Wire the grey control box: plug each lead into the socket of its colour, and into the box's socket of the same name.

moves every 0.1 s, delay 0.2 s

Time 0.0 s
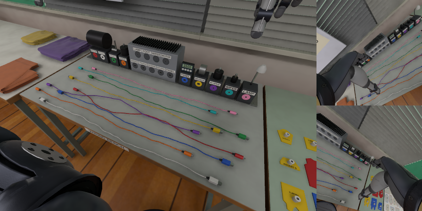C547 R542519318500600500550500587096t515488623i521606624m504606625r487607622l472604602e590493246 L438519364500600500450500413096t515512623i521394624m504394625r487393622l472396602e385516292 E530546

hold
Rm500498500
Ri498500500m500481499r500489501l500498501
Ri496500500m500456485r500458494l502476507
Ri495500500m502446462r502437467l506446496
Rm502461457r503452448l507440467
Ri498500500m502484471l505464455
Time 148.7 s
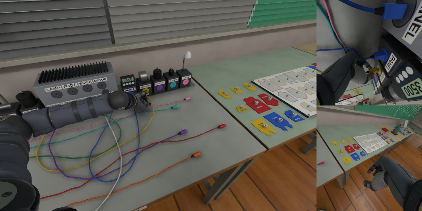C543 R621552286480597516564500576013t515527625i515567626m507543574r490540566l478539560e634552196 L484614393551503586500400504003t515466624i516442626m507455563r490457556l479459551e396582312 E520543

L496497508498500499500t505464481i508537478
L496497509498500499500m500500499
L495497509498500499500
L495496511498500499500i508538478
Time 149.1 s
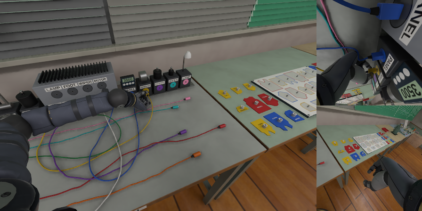C542 R621552286480597516564500576013t515527625i515567626m507543574r490540566l478539560e634552196 L484613395551505586498400507001t513464623i516441626m507455564r490457556l479459551e395581312 E520543

L494496513498499499500
L494496514498499500500
hold
L495497512
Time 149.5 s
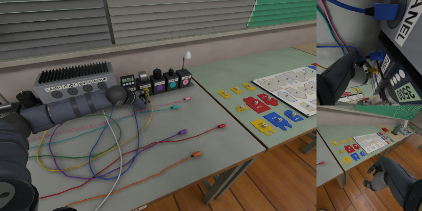C542 R621552287480597517564500576013t515527625i515567626m507543574r490540566l478539560e634552197 L483613396551508585496401511000t511462622i515439626m507455563r490457556l479459551e395580313 E520543

hold
hold
L498498506t505484494i504523492
L501498501t501500500i500501500
L503500497504499501500t500502500i500499500
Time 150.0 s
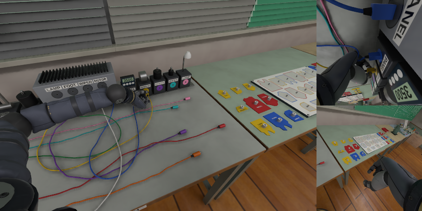C542 R621552287480597517564500576013t515527625i515567626m507543574r490540566l478539560e634552197 L483613397552509585496401513000t509461621i515439626m507455563r490457556l479459551e395580314 E520543

L505501493507498502500t500502500i500498500
L507502489507498503500t500503499i500497499
L507503489507499503500t501505500i500496499m500500502r500501502l500501502
R500500499 L504502493t503506502i500498499m500503504r500501504l501503503
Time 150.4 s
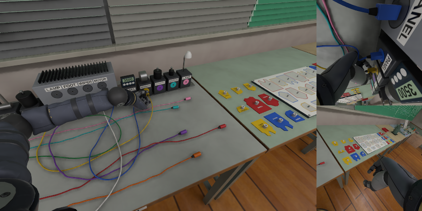C543 R621552286480597516564501576013t515527625i515567626m507543574r490540566l478539560e634552196 L485613394549504587498400506004t510464622i515436627m507455563r490457556l479459551e396582312 E520543

Lt504504502i500500499m500501507l500501505
L499500500t503502502i500502500m500500504r500503504l500501503e499497501
L498500500t502498501i500504500m499499507r500501506l500500505e498496500
Lt501496501i500504500e499498500
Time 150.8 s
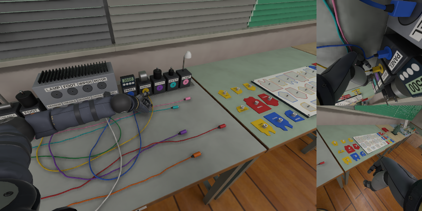C543 R621552286480597516565500576013t515527625i515567626m507543574r490540566l478539560e634552196 L486613391549501587500400501010t513470623i515434625m507457567r490459560l479461555e397584312 E520543

R500500501 Lt501496500i500505500
Lt501495500i501505500
Lt501495500i501505500
Lt500496500i500504500
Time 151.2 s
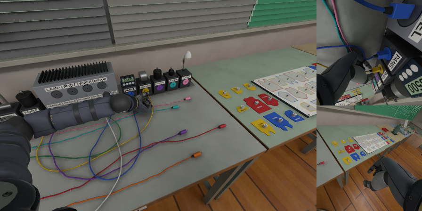C543 R621552286480597516564501576013t515527625i515567626m507543574r490540566l478539560e634552196 L485613391549501587500400501005t514467625i515438626m506457574r490460566l478461559e396583312 E520543

Lt500497499i500504499
Lt501492497i501510497m500500498r500500499l501500499
Lm501500497r500500497l501500497
Lt501493498m500500497
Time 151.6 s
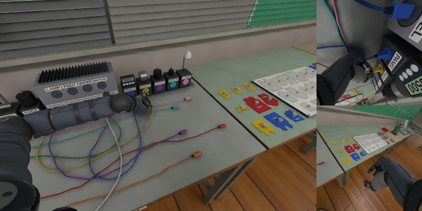C543 R621552287480597516564500576013t515527625i515567626m507543574r490540566l478539560e634552196 L486613391549501587500400501000t515462624i516442626m506456574r490460566l479461559e396583312 E520543

Lt501492498i501509497m500500497r500500497l500500497
Lt501491498i502510497m500500497r500500497
Lt501490497i502511496m500500497l500499498
Lt501489496i502512496m500500497r500499497l501499498
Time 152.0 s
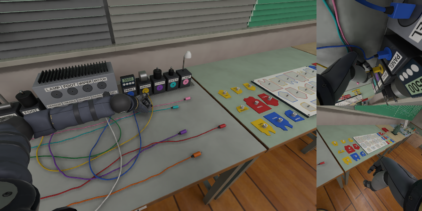C543 R621552287480597516564500576013t515527625i515567626m507543574r490540566l478539560e634552196 L486613391549501587500400501000t515461624i516443625m506456570r490460562l479461556e396583312 E520543

L499500503t501488496i502513495m500500497
L497499505t502487495i503514494m500500497r500499498l500499498
L496499507t502486495i503515494r500499498
L495498509501499500500t503485494i503517493m500499498
L494498511
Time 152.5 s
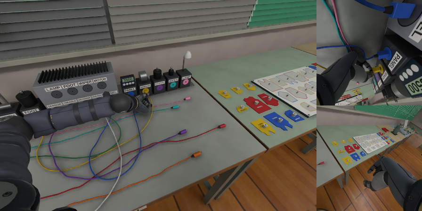C542 R621552287480597516564500576013t515527625i515567626m507543574r490540566l478539560e634552196 L485613392549501587500400501000t514460624i516443625m506456565r490459559l479459553e396583312 E520543

L493498513t503485494m500499498r499499498l500499499
L493498514
L493498513
R499500502 L493498513
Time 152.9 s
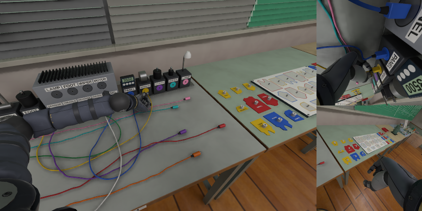C542 R621552287480597516564500576013t515527625i515567626m507543574r490540566l478539560e634552197 L485613393549501587500400501000t514460624i516443625m506455564r490458557l478459552e396583312 E520543

hold
hold
L496498508t503487495i503516494m500501501r500500501
L498498504t502495498i501508497m500501504r500500502l500500501
L499499503t501505500i500499499m500501508r501502506l501501504
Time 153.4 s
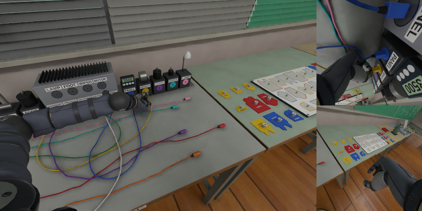C542 R621552287480597517564500576013t515527625i515567626m507543574r490540566l478539560e634552197 L485613393550501587500400501000t514460623i516443625m506455563r489457556l478458551e395582313 E520543

Lt501508501i500495500m500501509r500502508l501502505
Lt501508501i499495500r500501506
R500500499 L499499503r500500504
R500500500 Lt500501501i500498501m500500502l500500502
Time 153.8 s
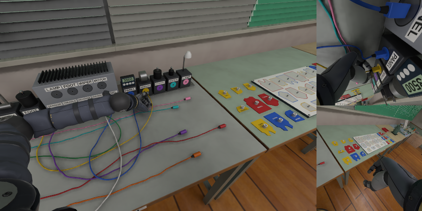C543 R621552286480597516564500576013t515527625i515567626m507543574r490540566l478539560e634552196 L485613393549501587500400501001t515464624i516441625m506456571r490459562l479459555e396583312 E520543

hold
L499500499t500501500i500499500l500500502
L496499493
L492497485500501500500t500503499i500498499l500501501
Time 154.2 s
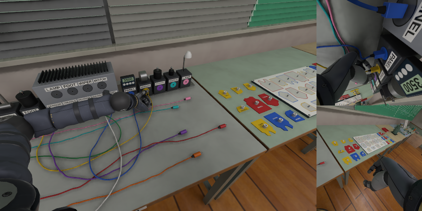C543 R621552286480597516564500576013t515527625i515567626m507543574r490540566l478539560e634552196 L485612393548500588500400500007t515468625i515436626m506457574r490460566l478460558e396583312 E520543

L495488479501503504500t500504500i500497500
L502478475503506508500i500498500
R500500501 L512473474504509511500
L522473475505511513500e506490510
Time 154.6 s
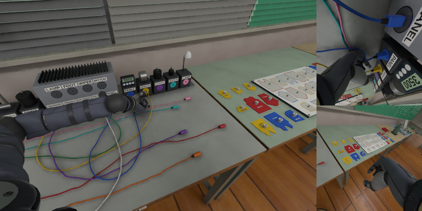C543 R621552286480597516564500576013t515527625i515567626m507543574r490540566l478539560e634552196 L483610388550501587502400500011t515471624i515434625m506456575r490460566l478461559e393581310 E520543

L529474479505511514500e515493517
L533477482505511514500
L533480485505511514500
L531483488505511514500
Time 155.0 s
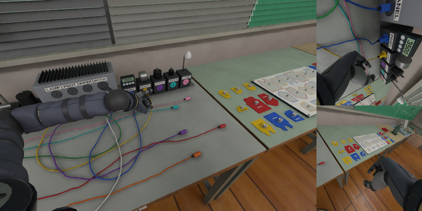C543 R621552287480597516564500576013t515527625i515567626m507543574r490540566l478539560e634552196 L491599377562505578520402491013t515473625i515433625m506456575r490460566l478461559e395576313 E520543

L525487492505511514500
L517491496504511513500
L509495498503507508500
hold
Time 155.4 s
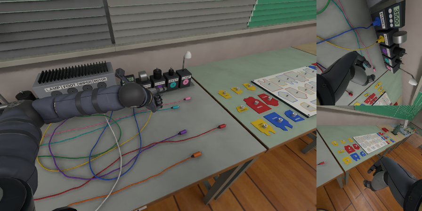C543 R621552287480597516564501576013t515527625i515567626m507543574r490540566l478539560e634552196 L506592371573516566539411478013t515473625i515433625m506456575r490460566l478461559e407575323 E520543

L500500500500500500500
hold
hold
Lt500504500i499494501
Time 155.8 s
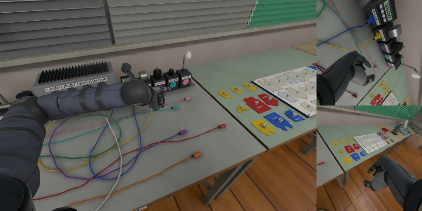C543 R621552287480597516564500576013t515527625i515567626m507543574r490540566l478539560e634552196 L507591370575518564543413474013t515473625i515433625m506456575r490460566l478461559e408574323 E520543

Lt500516502i499481502
Lt500529501i500470500
Lt500532498i500470497
Lt500523496i501481496
hold
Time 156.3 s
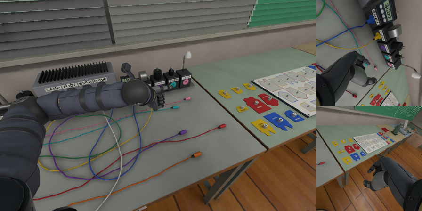C543 R621552287480597516564500576013t515527625i515567626m507543574r490540566l478539560e634552196 L507591370575518564543413475048t515495627i515408627m506457575r490460566l478461559e407574323 E520543

hold
Li500499500
hold
hold
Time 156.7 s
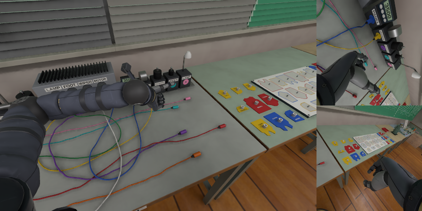C543 R621552287480597516564500576013t515527625i515567626m507543574r490540566l478539560e634552196 L507591370575518564543413475072t515512623i515395623m506457575r490460566l478461559e407574323 E520543

hold
L502505502501504505500t500487502i500513502
L503509504503508509500t500483500i499517499
L505509507504510511500t500485497i500515496
L507509508505510513500t500489490i500512486
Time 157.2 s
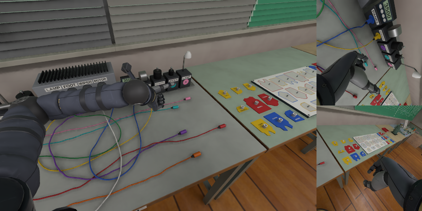C543 R621552287480597516564500576013t515527625i515567626m507543574r490540566l478539560e634552196 L508593371576521561546416472060t515505624i515403625m506457575r490460566l478461559e408574324 E520543

L510509509505510513500t501488484i501511484
L512509511505510513500t501490487i501510489
L513508512505510513500t501488492i501510496
L513509513504511513500t501490497i501506499
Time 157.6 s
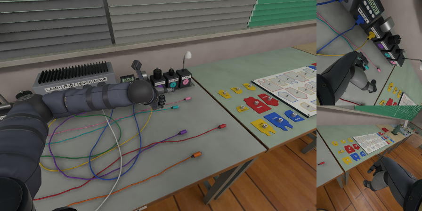C543 R621552287480597516564500576013t515527625i515567626m507543574r490540566l478539560e634552196 L511596374580530552554426460035t516488614i515421612m506457575r490460566l478461559e410573325 E520543

L514509514504511513500t501496499i501505500e517492509
L516509514505510513500i500504500
L517509515505510513500t500501500i500503500
L516509515504510513500t500498500
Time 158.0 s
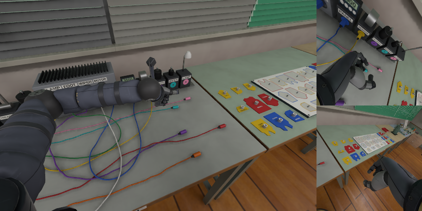C543 R621552287480597516565500576013t515527625i515567626m507543574r490540566l478539560e634552196 L517601379580543542560440446018t517476606i517430608m506457575r490460566l478461559e417571329 E520543

L516509515504510513500t500496500
L517509515505510513500t500498499i501503499m500500499
L517509515505511513500t500498500i500501500
L516509514505511513500t500498499i500503499r500500499
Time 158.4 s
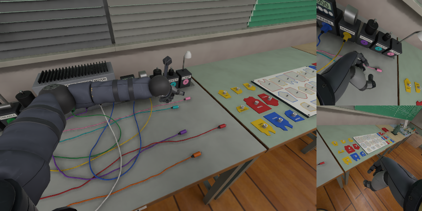C543 R621552287480597516565500576013t515527625i515567626m507543574r490540566l478539560e634552196 L525606386576557532560458432015t517475606i517433608m506457575r490460566l478461559e428569333 E520543

L515508513505510513500t500499500i499499500r500501500
L515508512505510513500m500500501
L514508512504510513500i500498501
L513508511504510513500
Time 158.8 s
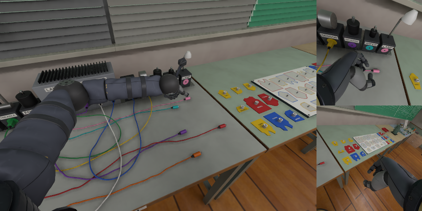C543 R621552287480597516565500576013t515527625i515567626m507543574r490540566l478539560e634552196 L531610392568569525555475420013t517473606i517434607m507457574r490460566l478461559e438567335 E520543

L511508509505510513500r500499500
L509508507505510513500
L507507506505510512500
L505507504504509510500
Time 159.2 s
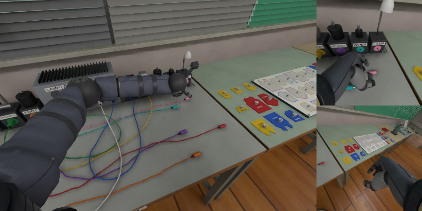C543 R621552287480597516564500576013t515527625i515567626m507543574r490540566l478539560e634552196 L536615396556580520545491411013t517473606i518433608m506457575r490460566l478461559e446565336 E520543

L502507502502505506500
L501505500
L500504500
hold
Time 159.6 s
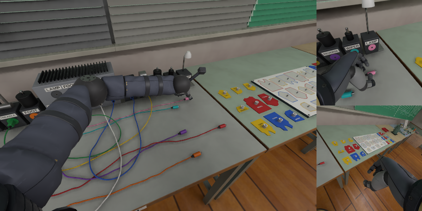C543 R621552287480597516564500576013t515527625i515567626m507543574r490540566l478539560e634552196 L538617397548586518536500407013t517473606i518433608m506457575r490460566l478461559e449565336 E520543

hold
hold
hold
L499506500
L499513500
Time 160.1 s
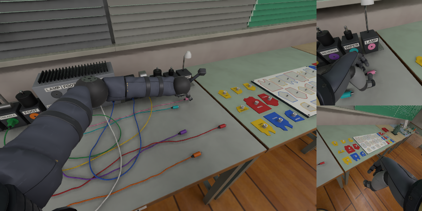C543 R621552287480597516564500576013t515527625i515567626m507543574r490540566l478539560e634552196 L538618397548586518536500407013t517473606i518433608m506457575r490460566l478461559e449565336 E520543

L499515500
L500513500
L500510499
L500507499
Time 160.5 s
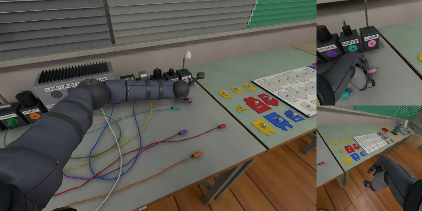C543 R621552287480597516564501576013t515527625i515567626m507543574r490540566l478539560e634552196 L538624397548586518536500407013t517473606i518433608m506457575r490460566l478461559e450568335 E520543

L500503500500499500500
hold
Lt500500501
R500500500 Lt500496501i500504500
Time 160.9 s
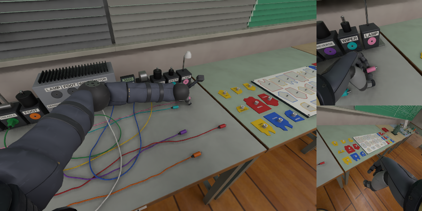C543 R621552287480597516564500576013t515527625i515567626m507543574r490540566l478539560e634552196 L538626397548586519537500407013t517473606i518433608m506457575r490460566l478461559e450569335 E520543

Li500505500
Lt500496500i500505500
Lt500497500i501505500
Li501505500
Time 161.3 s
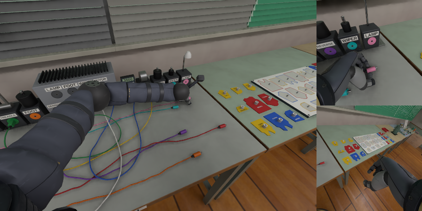C543 R621552286480597516564500576013t515527625i515567626m507543574r490540566l478539560e634552196 L538626397548586519537500407008t518470607i518437608m507457575r490460566l478461559e450569336 E520543

Lt500498500i501505500
Lt500498498i500503498m500500499
Lt501489494i502510493m500500497r500500498l501500498
Lt502482490i504516489r500500497
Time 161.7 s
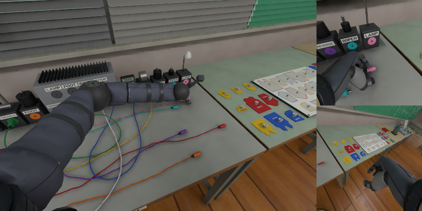C543 R621552286480597516564500576013t515527625i515567626m507543574r490540566l478539560e634552196 L538626397548586519537500407004t518468607i519441608m507457575r490460566l478461559e450569335 E520543

Lt501486493i502513492m500500497r500500497l501499497
Lt501486494i503514493m500500497r500500497
Lt501488495i502513494m500500497r500500497l501500498
Lt501492496i500510495m500500497r500500497l500500498
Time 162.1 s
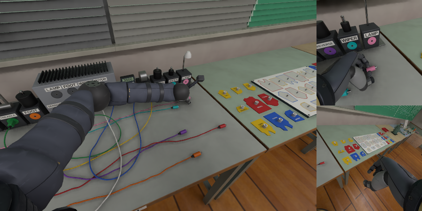C543 R621552286480597516564500576013t515527625i515567626m507543574r490540566l478539560e634552196 L538626397548586519537500407002t518466605i521442607m507456571r490460563l479460557e450569335 E520543

Lt501490495i502511494m500500497r500500497l500500498
Lt501491496i502510495m500500497l500500498
L500500500m500500497r500499497l500499498
L500495501499497498500i502511494m500500497l500499498
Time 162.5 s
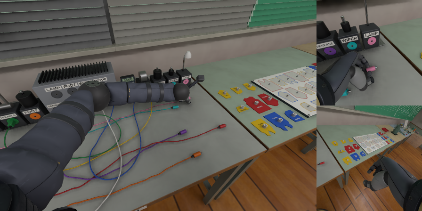C543 R621552286480597516564500576013t515527625i515567626m507543574r490540566l478539560e634552196 L538626397548586519537500407002t518466606i518442608m507456567r490460559l479460554e450569335 E520543

L500490501497494495500m500499498
L501488501495491491500i502510495m500499498r499499499l500499499
L501488500494488489500m500499499l500499499
L502488501493486488500i502510494r500499499
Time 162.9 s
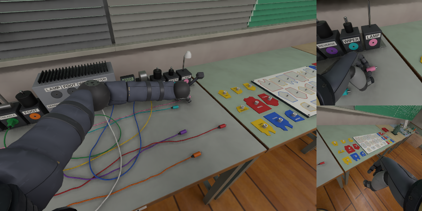C543 R621552286480597516564501576013t515527625i515567626m507543574r490540566l478539560e634552196 L538622398552583519544493410002t517466606i518442608m507455563r490459557l478459552e450569335 E520543

L503489501493486488500
L503490501493486489500
L503490501493487489500
L503490502493487488500
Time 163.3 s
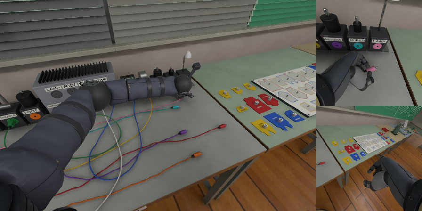C543 R621552286480597516564500576013t515527625i515567626m507543574r490540566l478539560e634552196 L539618398561576523557478421003t517466606i518442608m507455563r490458556l478458551e451569335 E520543

L503492503493486488500t501490495i502512494r499499500
L504492503493486488500
L505493503493487488500
L505493503493487489500
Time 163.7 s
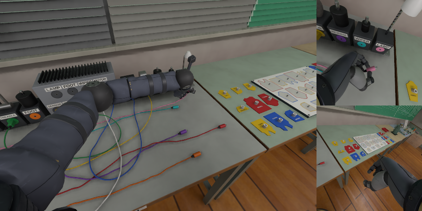C543 R621552286480597516564500576013t515527625i515567626m507543574r490540566l478539560e634552196 L541613399569566529567457440002t517466606i518442608m507455563r490457556l478458551e453570335 E520543

L505494503493486489500
L505494504493486488500
L505496504493486488500
L504497505494486488500
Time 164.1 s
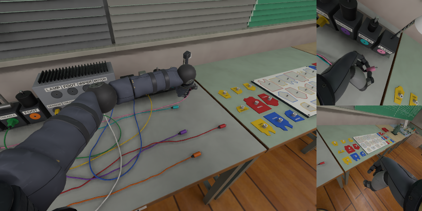C543 R621552286480597516564500576013t515527625i515567626m507543574r490540566l478539560e634552196 L543610401573558536568442457002t517466606i518442608m507455563r490457556l478458551e456570335 E520543

L504498505494487488500
L503499505493487488500
L503500506493486489500
L503501506493486489500
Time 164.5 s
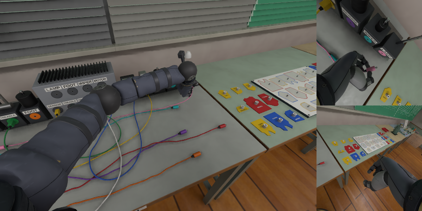C543 R621552286480597516564500576013t515527625i515567626m507543574r490540566l478539560e634552196 L545609403574549546563426477002t517466606i518442608m507455563r490457556l478458551e459572334 E520543

L503502506493487488500
L501503508493487488500
L501505508493486488500
L501507508493486488500
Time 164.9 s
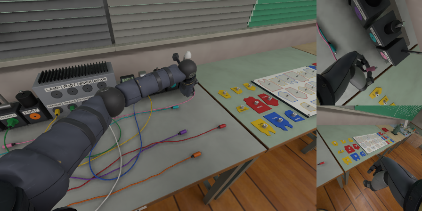C543 R621552286480597516564500576013t515527625i515567626m507543574r490540566l478539560e634552196 L547609407572542556552414497002t517466606i518442608m507455563r490457556l478458551e462573333 E520543

L500508508494487489500
L498510509495489491500
L497511510496491492500
L497507508
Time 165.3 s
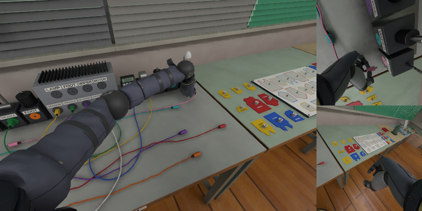C543 R621552286480597516564500576013t515527625i515567626m507543574r490540566l478539560e634552196 L546612411566536566535408515002t517466606i518442608m507455563r490457556l478458551e465575332 E520543

L497502506499498499500
hold
L500499501
hold
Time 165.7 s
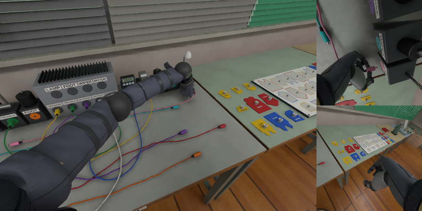C543 R621552286480597516564500576013t515527625i515567626m507543574r490540566l478539560e634552196 L545615414563535569529407521002t517466606i518442608m507455563r490457556l478458551e467576332 E520543

hold
hold
L498499503502499500500t501491496i502510494
L497499506504497501500t501493497i502509495
L497500507504498501500i501509496
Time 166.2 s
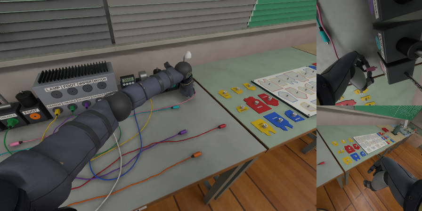C543 R621552286480597516564500576013t515527625i515567626m507543574r490540566l478539560e634552196 L545615414563535569529407520002t517466606i518442608m507455563r490457556l478458551e467576332 E520543

L498499506t501494497i501508496
L498500505
L498500504t501495498
L498500503i501507496
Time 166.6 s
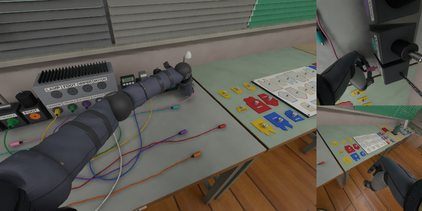C543 R621552286480597516564500576013t515527625i515567626m507543574r490540566l478539560e634552196 L544614418561532572530406517003t517466606i518442609m507455563r490457556l478458551e468576331 E520543

L497499504
Lt501494497i501508496
Lt502493497i502509496
L498500503t502492496i502510495
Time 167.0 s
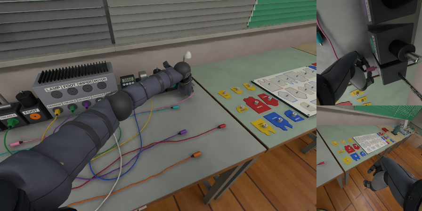C542 R621552286480597516564500576013t515527625i515567626m507543574r490540566l478539560e634552196 L544614418562532572530406517003t517466606i518442608m507455563r490457556l478458551e468575332 E520543

Lt502491496i502511494
Lt502490495i502512493
Lt502489495
hold
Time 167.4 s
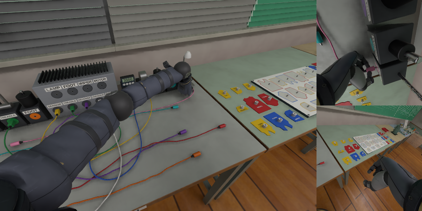C542 R621552286480597516564500576013t515527625i515567626m507543574r490540566l478539560e634552196 L544614418561532572530406517003t517466606i518442608m507455563r490457556l478458551e468575332 E520543

hold
L496500505499499500500t503483491i504518489m500500501l500500501
L495499507498499500500t504475484i506525481
L494499509498499500500t505474483i506526480
L494498509499499499500l501500500
